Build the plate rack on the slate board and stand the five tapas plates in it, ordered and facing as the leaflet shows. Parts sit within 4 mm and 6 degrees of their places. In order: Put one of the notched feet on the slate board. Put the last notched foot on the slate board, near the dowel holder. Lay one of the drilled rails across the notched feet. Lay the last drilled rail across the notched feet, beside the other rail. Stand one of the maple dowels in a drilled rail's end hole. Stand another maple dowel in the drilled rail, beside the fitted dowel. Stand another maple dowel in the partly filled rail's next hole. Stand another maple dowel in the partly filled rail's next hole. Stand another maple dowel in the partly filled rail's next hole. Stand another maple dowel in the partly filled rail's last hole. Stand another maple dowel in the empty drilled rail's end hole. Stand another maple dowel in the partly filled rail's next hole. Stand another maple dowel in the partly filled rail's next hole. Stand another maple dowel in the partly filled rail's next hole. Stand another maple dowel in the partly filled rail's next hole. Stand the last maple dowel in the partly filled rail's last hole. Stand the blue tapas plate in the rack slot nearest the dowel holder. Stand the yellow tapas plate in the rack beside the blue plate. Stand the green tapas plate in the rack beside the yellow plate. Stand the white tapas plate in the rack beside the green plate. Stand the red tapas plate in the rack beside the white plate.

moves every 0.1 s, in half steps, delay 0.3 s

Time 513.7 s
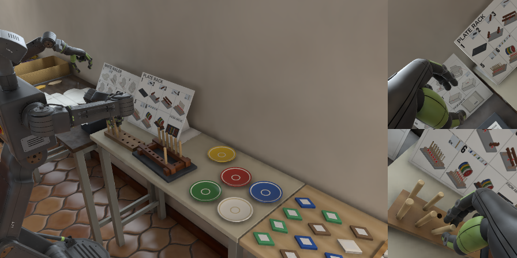C530 R390726663500600499577501564013t515529624i523557625m507555626r490540566l479539560e420662588 L346664709515598508414517452044t515483624i524424626m506424625r490460566l478461559e248651693

Rt500502501i500499500
Rt500506500i500498500
Rt501504499i500497499m500498499
Rt501509497i499495498m500496498r500500498l500501498
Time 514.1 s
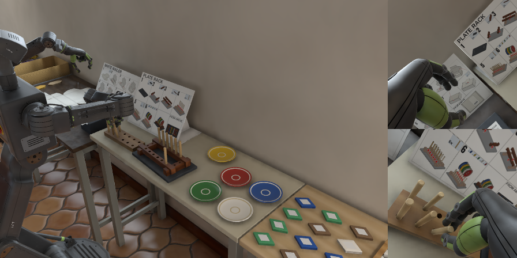C530 R390725663500600499577501564008t515528624i523552625m506550625r490540566l479539560e420662588 L346664709515598508414517452044t515483624i524424626m506424625r490460566l478461559e248651693

Rt501512496i498494497m500494497r500500497l501500497
Rl501501497
Rm500495498r500500497l501501497
Rt500507499i499495499m500498500r500500497
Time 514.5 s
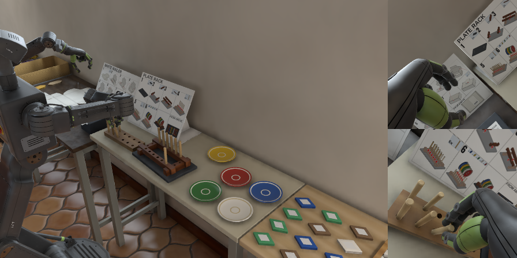C530 R390725663500600499577501564004t515531624i524552625m506549624r490540566l478539559e420662588 L346664709515598508414517452044t515483624i524424626m506424625r490460566l478461559e248651693

R500496497t500504499i499496499m500499500l500500498
R500480497t500504499r500500497l500500498
R499458496t500503499r500501498l500501498
R513444481502500499500l500501500
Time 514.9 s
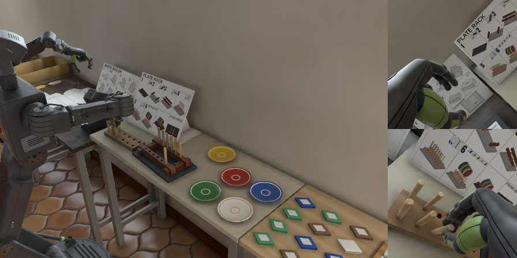C530 R390725663500600499577501564003t515532624i524552626m507548624r490540561l479540555e420662588 L346664709515598508414517452044t515483624i524424626m506424625r490460566l478461559e248651693

R533440462i499497499r500501500l500500501
R551446442r500500501
R565456428
R571464423
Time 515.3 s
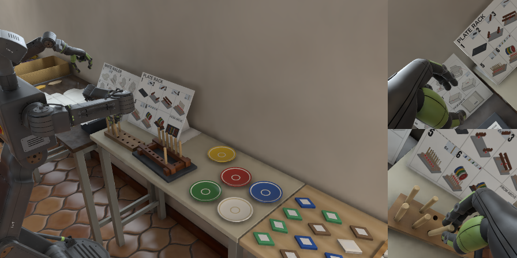C530 R391718662500600500577500564004t515531624i524552626m506548624r490541559l479541553e421658587 L346664709515598508414517452044t515483624i524424626m506424625r490460566l478461559e248651693

R573468422
R572474420
R573478422
R573482422
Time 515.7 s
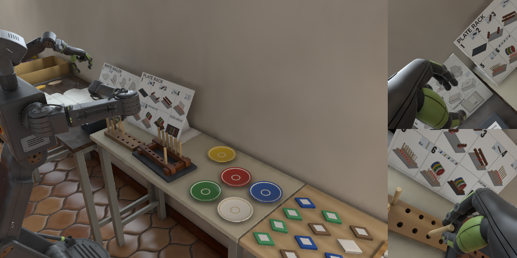C530 R404708648500600500577500564004t515531624i524552626m506548624r490541560l478540554e431652569 L346664709515598508414517452044t515483624i524424626m506424625r490460566l478461559e248651693

R573486422
R574490420
R573494419
R573498419
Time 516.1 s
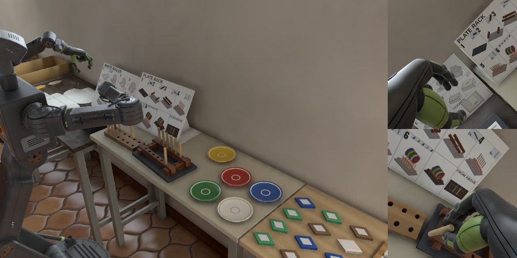C530 R420704631500600500577500564004t515531624i524552626m506548624r490541560l478540554e435650545 L346664709515598508414517452044t515483624i524424626m506424625r490460566l478461559e248651693

R574502420
R576508422
R574512423
R560520435i499496498
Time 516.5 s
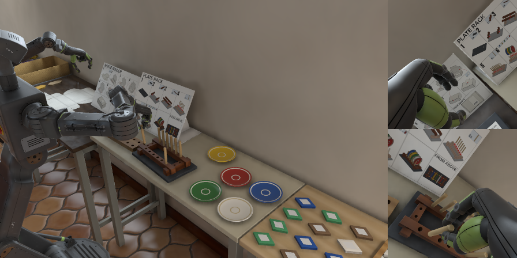C530 R436703613500600500577500564004t515531624i524552626m506548624r490541560l478540554e433651521 L346664709515598508414517452044t515483624i524424626m506424625r490460566l478461559e248651693

R543528452
R524522472
hold
hold
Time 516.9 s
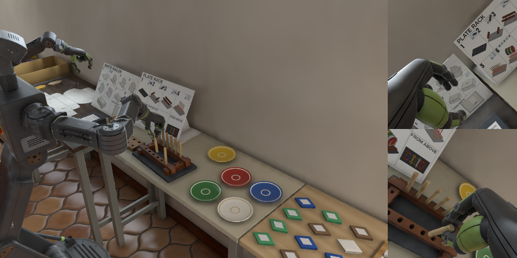C530 R452706597500600500577500564004t515531624i524552626m506548624r490541560l478540554e427654504 L347664709515598508414517452044t515483624i524424626m506424625r490460566l478461559e248651693

hold
R497498500
hold
hold
